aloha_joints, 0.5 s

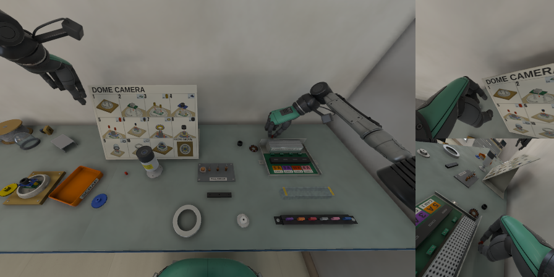R joints 77 39 -52 50 98 -85 -86, 627 -286 740, 2 0 -100, 4 100 0, 0, tips 15 36 124, 16 55 126, 6 44 73, -10 40 64, -21 39 58. L joints 85 68 -50 104 56 -93 55, 582 383 954, 0 0 -100, -87 -49 0, 14, tips 15 -26 125, 15 -67 126, 6 -43 75, -10 -40 66, -22 -39 60. Torso joints 144. Base. Head 0 32. Camera 202 0 1178, 68 0 -74, 0 -100 0
[1.487, 1.193, -0.866, 1.819, 0.973, -1.618, 0.955, 0.14, 0.015, -0.026, 0.125, 0.015, -0.067, 0.126, 0.006, -0.043, 0.075, -0.010, -0.040, 0.066, -0.022, -0.039, 0.060, 1.340, 0.680, -0.907, 0.872, 1.715, -1.492, -1.496, 0.00, 0.015, 0.036, 0.124, 0.016, 0.055, 0.126, 0.006, 0.044, 0.073, -0.010, 0.040, 0.064, -0.021, 0.039, 0.058, 0.144, 0.000, 0.000, 0.000, -0.001, 0.563]

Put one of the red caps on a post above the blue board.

[1.488, 1.193, -0.865, 1.819, 0.974, -1.619, 0.955, 0.14, 0.015, -0.026, 0.125, 0.015, -0.067, 0.126, 0.006, -0.043, 0.075, -0.010, -0.040, 0.066, -0.022, -0.039, 0.060, 1.278, 0.869, -0.906, 1.278, 1.694, -1.266, -0.973, 0.00, 0.015, 0.038, 0.124, 0.016, 0.053, 0.125, 0.006, 0.044, 0.072, -0.010, 0.040, 0.064, -0.021, 0.039, 0.057, 0.143, 0.000, 0.000, 0.000, 0.000, 0.563]
